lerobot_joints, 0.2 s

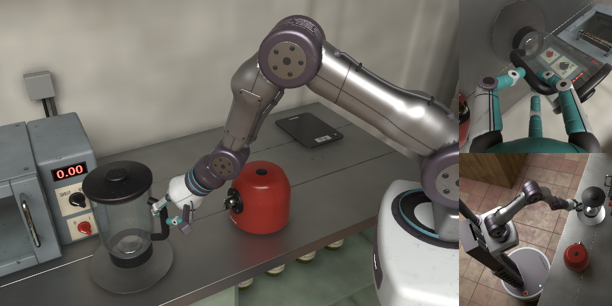R joints 1 54 108 -24 6, 571 -9 195, 66 -1 -75, 75 -11 66, 14, tips 0 -24 121, 7 4 123, -7 4 124. Torso joints 875. Camera 232 593 779, 25 -80 -54, -95 -30 0
{"j1.pos": 1.2, "j2.pos": 54.4, "j3.pos": 108.1, "j4.pos": -23.8, "j5.pos": 5.7, "grip.pos": 11, "thumb_x.pos": 0.0, "thumb_y.pos": -23.8, "thumb_z.pos": 120.8, "index_x.pos": 7.2, "index_y.pos": 4.2, "index_z.pos": 123.4, "middle_x.pos": -7.3, "middle_y.pos": 4.2, "middle_z.pos": 123.8, "t1.pos": 874.6}

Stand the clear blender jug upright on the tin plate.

{"j1.pos": 1.1, "j2.pos": 55.6, "j3.pos": 109.4, "j4.pos": -28.3, "j5.pos": 5.2, "grip.pos": 17, "thumb_x.pos": 0.0, "thumb_y.pos": -0.9, "thumb_z.pos": 111.1, "index_x.pos": -20.7, "index_y.pos": -9.8, "index_z.pos": 97.0, "middle_x.pos": 21.0, "middle_y.pos": -11.7, "middle_z.pos": 96.4, "t1.pos": 874.8}
